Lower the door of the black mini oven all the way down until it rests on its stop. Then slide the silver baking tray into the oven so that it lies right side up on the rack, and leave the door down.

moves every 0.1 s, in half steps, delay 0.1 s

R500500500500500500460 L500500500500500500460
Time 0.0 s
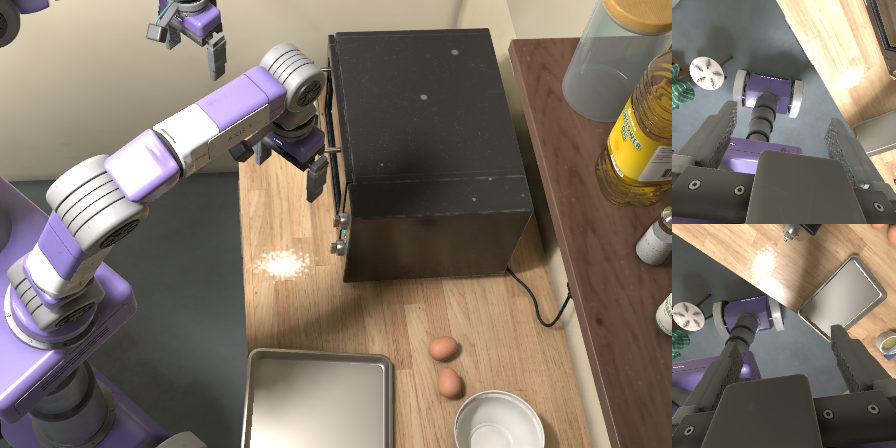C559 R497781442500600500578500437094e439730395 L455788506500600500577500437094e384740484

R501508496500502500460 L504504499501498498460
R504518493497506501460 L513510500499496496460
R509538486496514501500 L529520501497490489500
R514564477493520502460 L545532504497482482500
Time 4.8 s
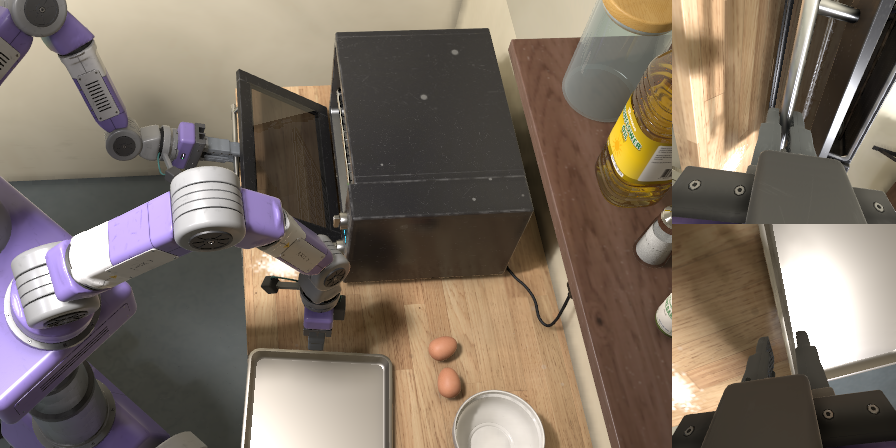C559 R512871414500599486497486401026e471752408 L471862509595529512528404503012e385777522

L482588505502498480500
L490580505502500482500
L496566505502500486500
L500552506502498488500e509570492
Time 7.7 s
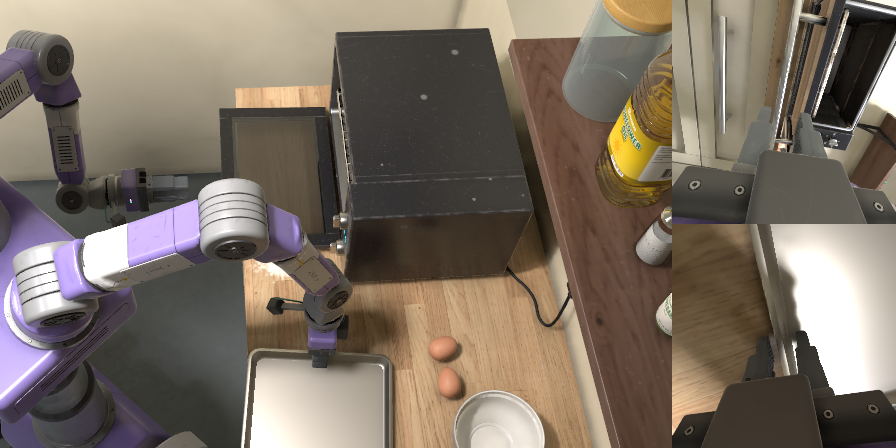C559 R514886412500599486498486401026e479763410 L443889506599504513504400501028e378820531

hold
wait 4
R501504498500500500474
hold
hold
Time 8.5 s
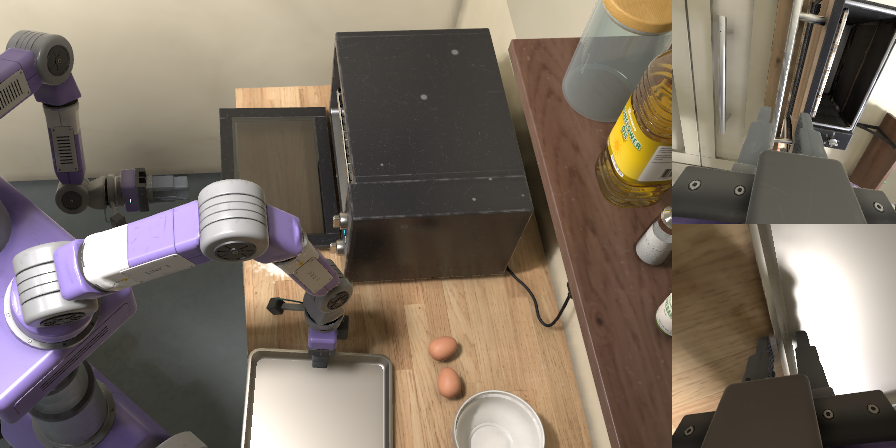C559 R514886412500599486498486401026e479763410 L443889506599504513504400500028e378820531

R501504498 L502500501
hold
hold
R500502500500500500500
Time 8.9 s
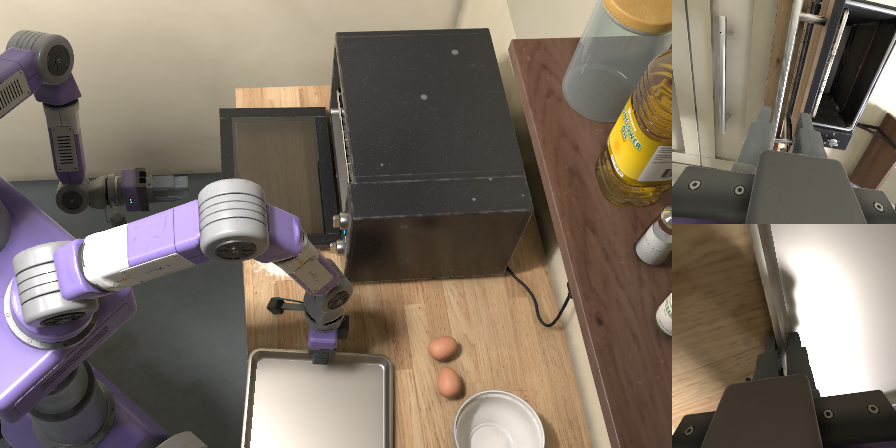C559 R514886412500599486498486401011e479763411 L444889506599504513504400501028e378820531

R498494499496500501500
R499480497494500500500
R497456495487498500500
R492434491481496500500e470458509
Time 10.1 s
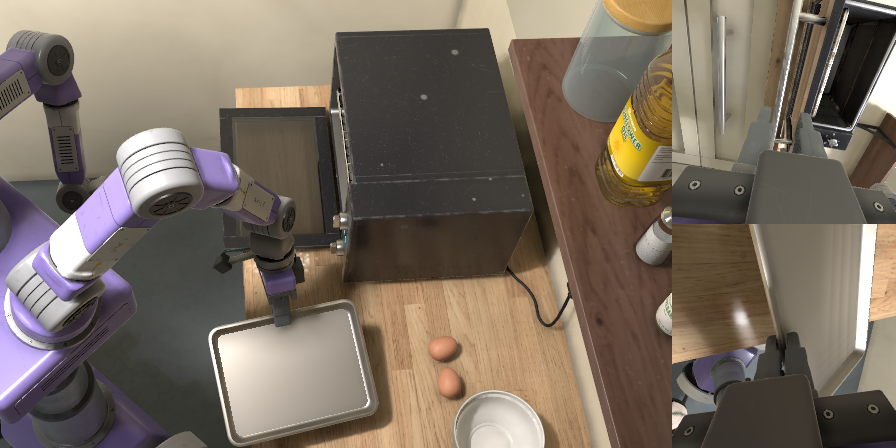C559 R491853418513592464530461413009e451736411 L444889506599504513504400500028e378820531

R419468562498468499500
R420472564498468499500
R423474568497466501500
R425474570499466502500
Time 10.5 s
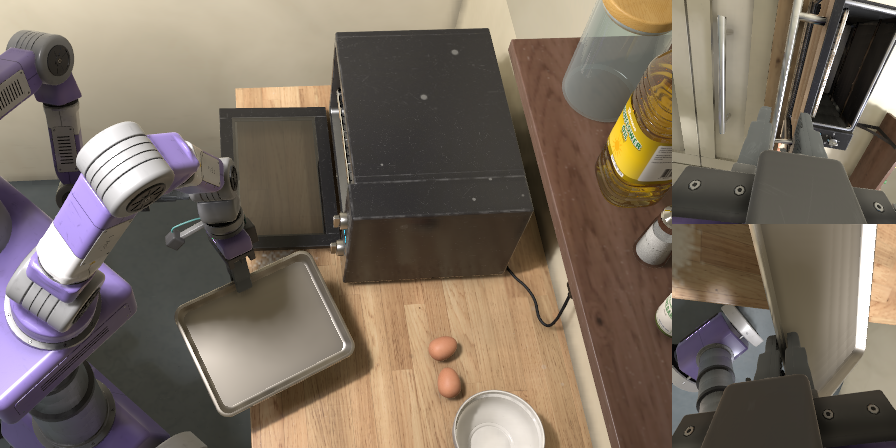C559 R476847430521592467549461422009e445732410 L444889506599504513504400500028e378820531

R427474575500466500500
R430476580500464500500
R436476586499464502500
R443476591500464500500
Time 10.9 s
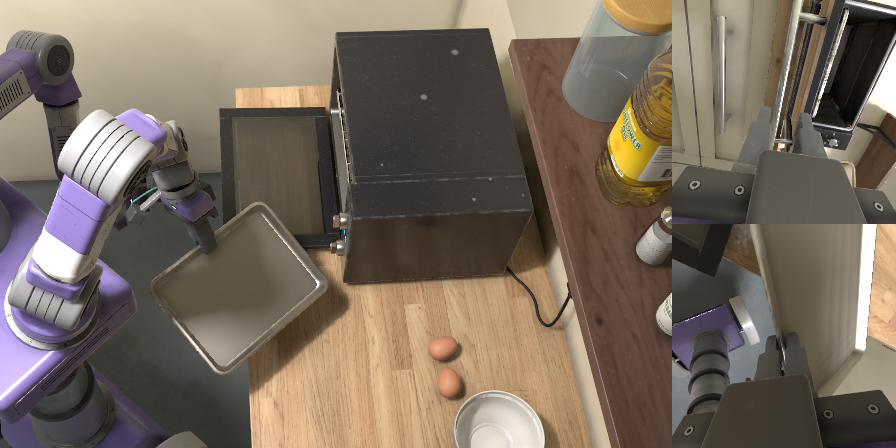C559 R460842447528592474568462438009e439730413 L444889506599504513504400500028e378820531

R454478595500464500500
R469478595500464500500
R487478599500464500500
R504478602501462498500
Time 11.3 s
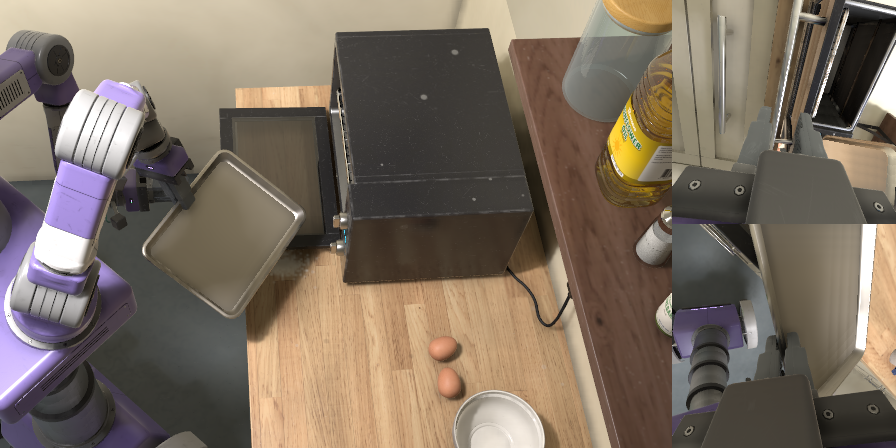C559 R449836470534593485585463462009e436731425 L444889506599504513504400500028e378820531

R523482602501464498500
R537484600499464497500
R548486598499464497500
R550490592501466496500
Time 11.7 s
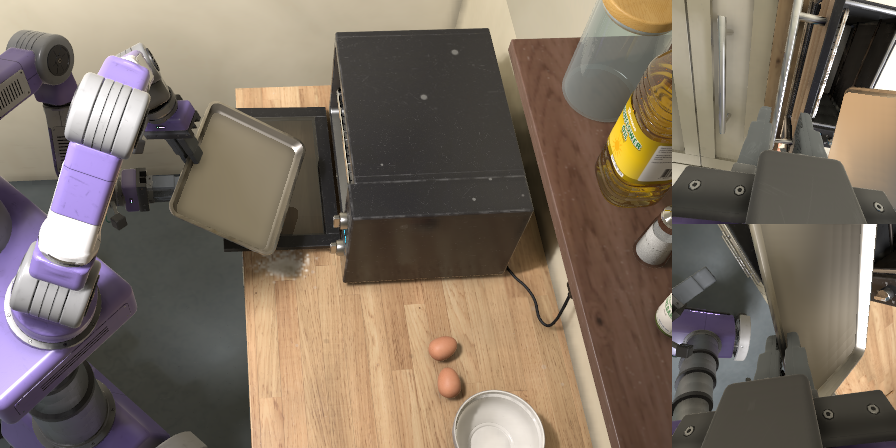C559 R455833492536593494592463487009e438736435 L444889506599504513504400500028e378820531

R546494578501472496500
R536494562501478496500
R524496542501484498500
R513498523501490498500
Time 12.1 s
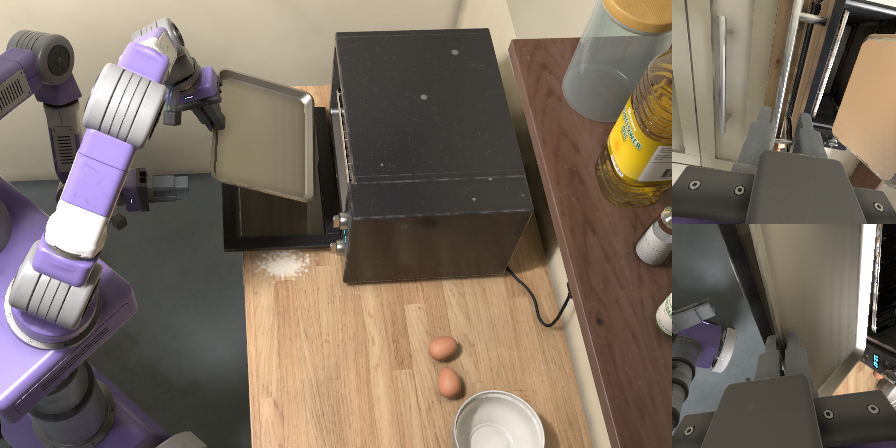C559 R464832508537593502593463506009e441741442 L444889506599504513504400501028e378820531

R505498510
R503496503
hold
R501498498501500496500
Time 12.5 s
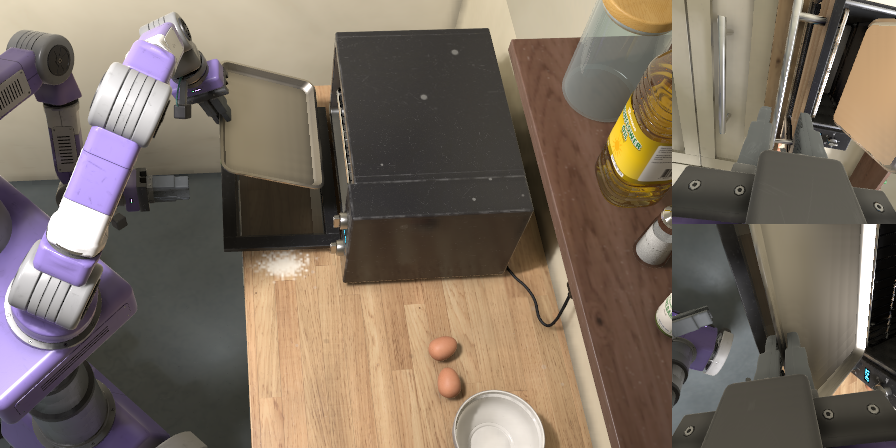C559 R465832510537593503593463509009e442741442 L444889506599504513504400500028e378820531

hold
hold
R512496502
R527496502
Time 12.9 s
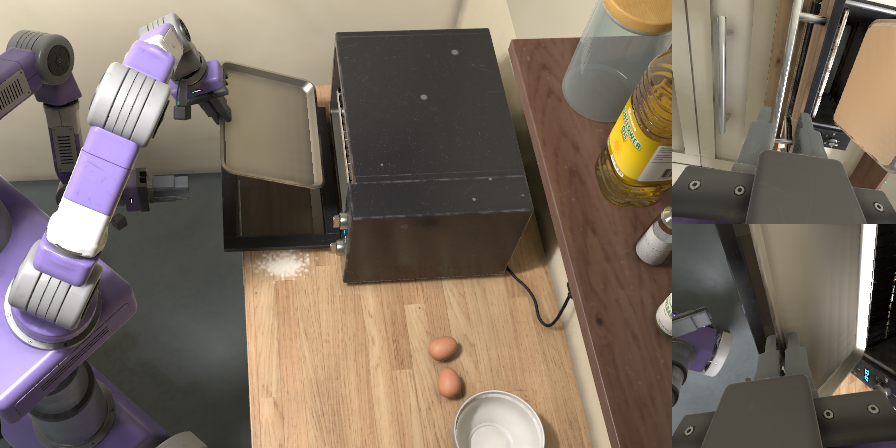C559 R465832510537593504592463509009e442741442 L444889506599504513504400500028e378820531

R549500503
R569506508499502496500
R579526509500502494500
R582546508501500490500
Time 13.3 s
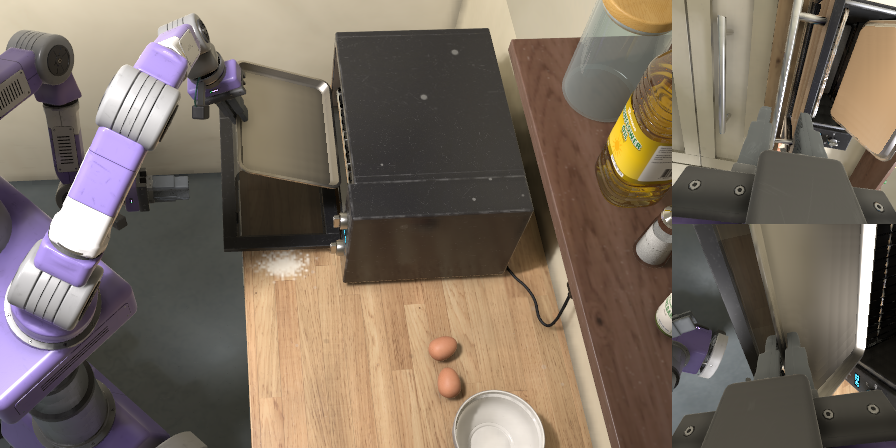C559 R475833511538593503592462509009e445743443 L444889506599504513504400500028e378820531

R584554506503500484500
R586554507503500478500
R587552510503500472500
R587550510502500469500
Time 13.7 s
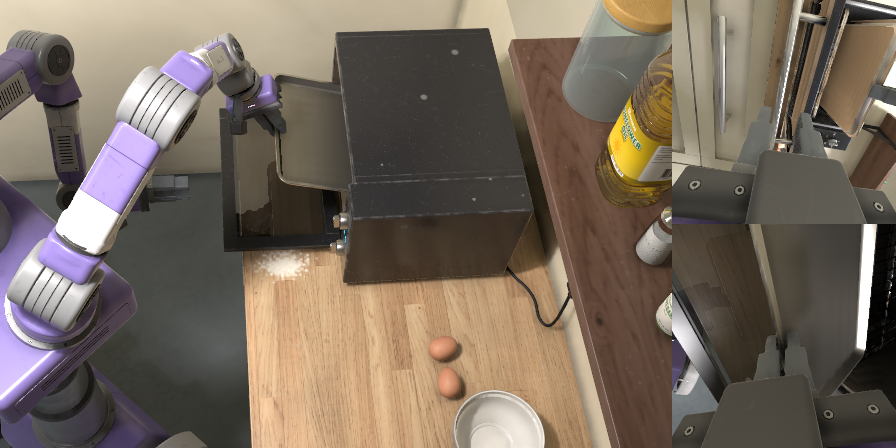C559 R496846513549587505587451508009e450753452 L444889506599504513504400500028e378820531

R587544510503500472500
R584538508502500473500
R570526506502500482500
R551512504502500488500
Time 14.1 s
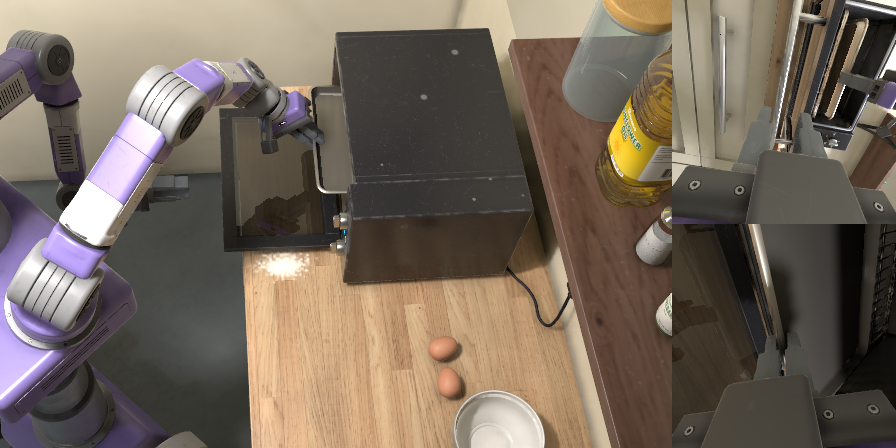C559 R514855515565576506575435507009e452764460 L444889506599504513504400500028e378820531

R537504502
R527500502501500496500
R514498502501500496500
hold
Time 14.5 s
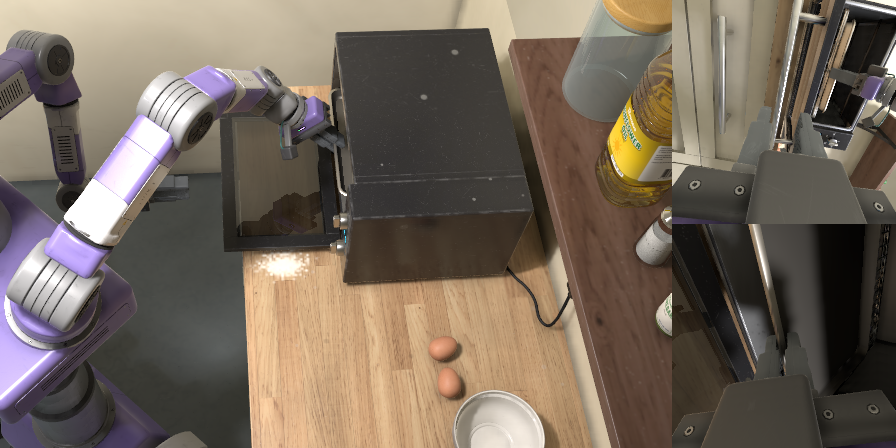C559 R522857515567574506573432507009e454767460 L444889506599504513504400500028e378820531

hold
hold
R500500500500500500510
R500500500500500500509
hold
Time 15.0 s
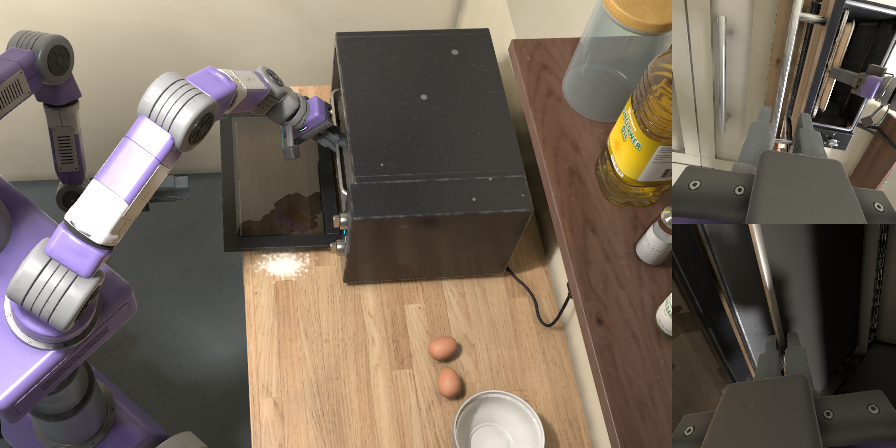C559 R522857515567574506574433507009e454767460 L444889506599504513504400500028e378820531

hold
R494496500501500498500
R484486499500500494500e487486500
R482480498500500487500e480482504
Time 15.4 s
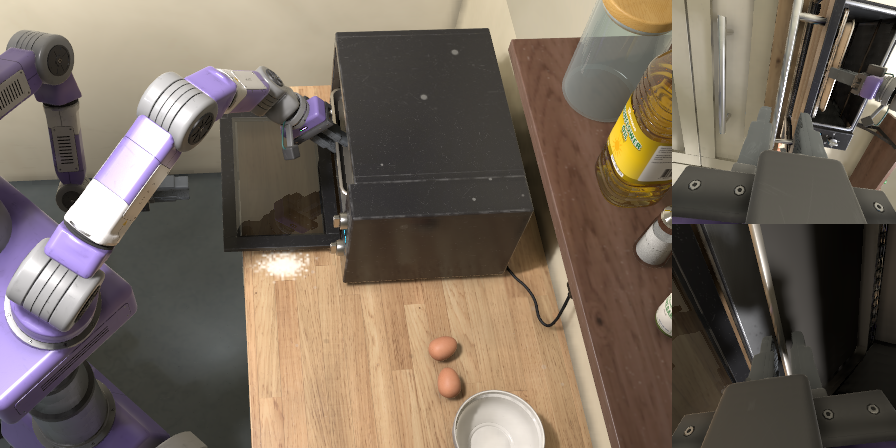C559 R522856515568573507573432507018e454766460 L444889506599504513504400500028e378820531

R485480499501500484500
R502486501501500484500
R518496502502500488500
R535500503502500488500
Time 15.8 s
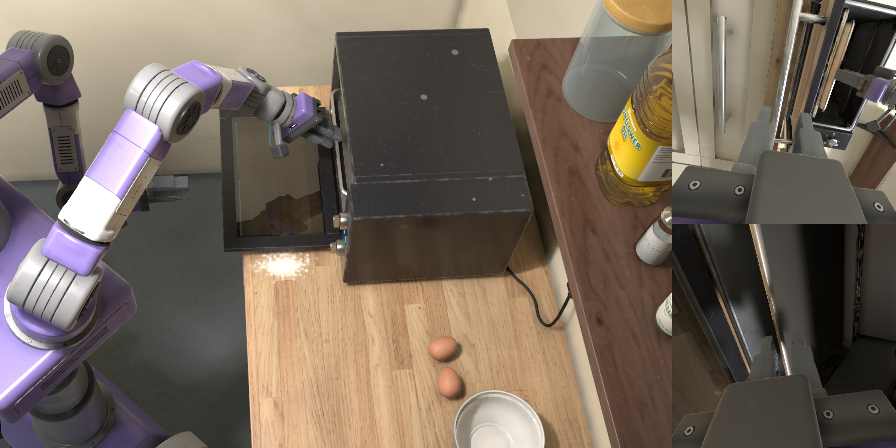C559 R520852515576565507564424506018e449764463 L444889506599504513504400500028e378820531

R547500503501500484500
R549500503501500484500
R541500505502500486500
R526500504501500490500
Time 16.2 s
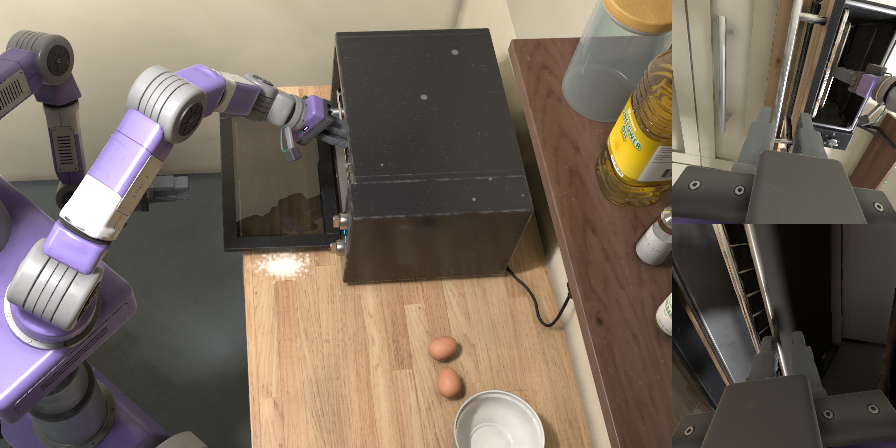C559 R529852516583556508556417505018e450770465 L444889506599504513504400500028e378819531

R512500502
R504498499
hold
hold
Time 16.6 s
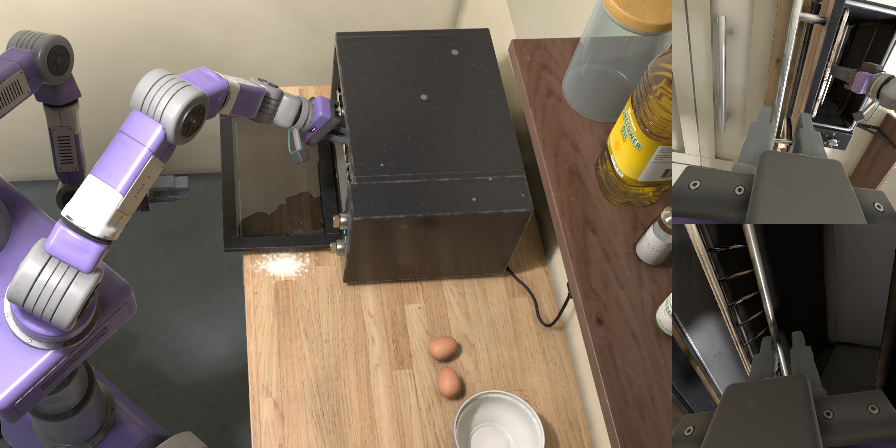C559 R532852516584553508553415505018e450771466 L444889506599504513504400500028e378819531

R490500499
R473498498
R449496496
R426496495
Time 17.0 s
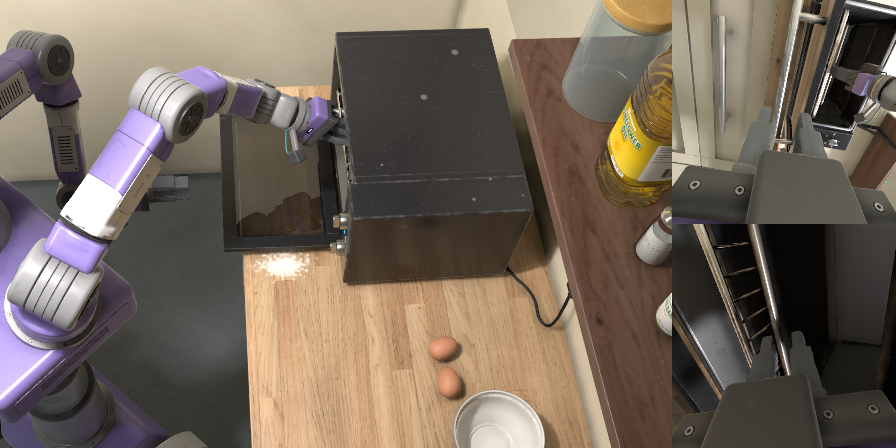C559 R529852516584553508553415505018e449769466 L444889506599504513504400500028e378819531

R410494492
R404492492
R408494491
R419496490
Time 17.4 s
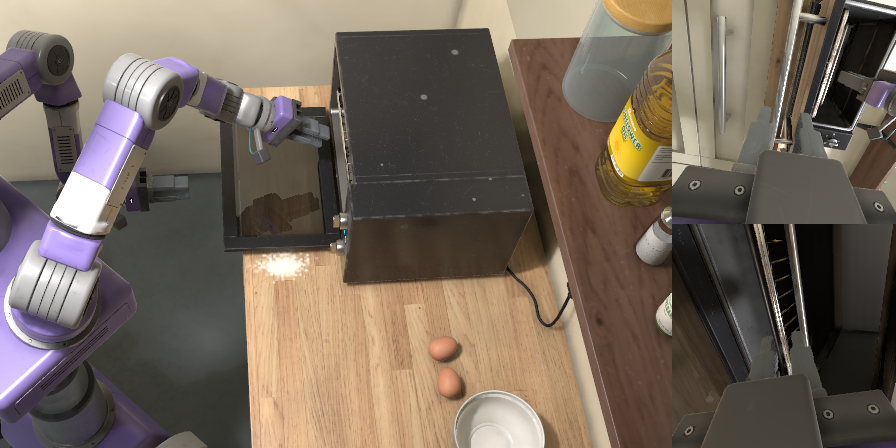C559 R508850514584553509553415505018e437760466 L444889506599504513504400500028e378820531

R443498494
R465498497
R484500497
hold
